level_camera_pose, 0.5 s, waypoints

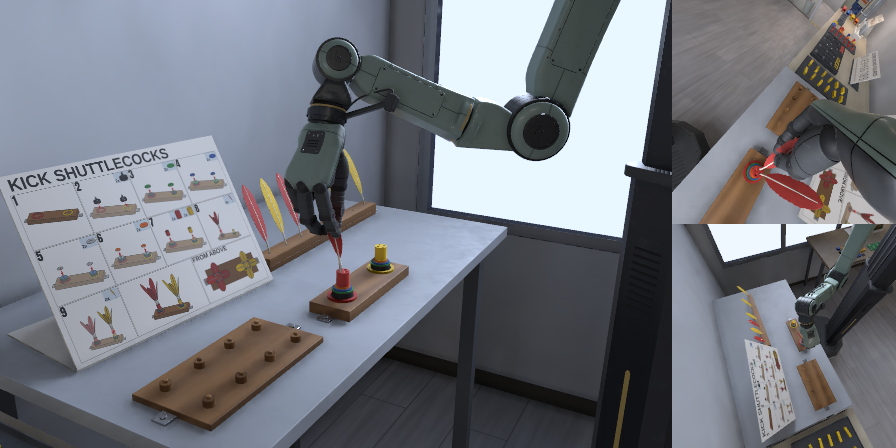R -5 343 1035, 15 97 21, -46 26 -85, 0, tips 20 47 148, 29 63 150, 5 60 149, -13 51 68. Base. Camera 1344, 0 31 95, 100 -1 0
R499586509515597521454526415000t500500500i500500500m500500500r500500500 B500500500

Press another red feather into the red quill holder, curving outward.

R497586511521597515428526435000t503528487i498485494m501486492
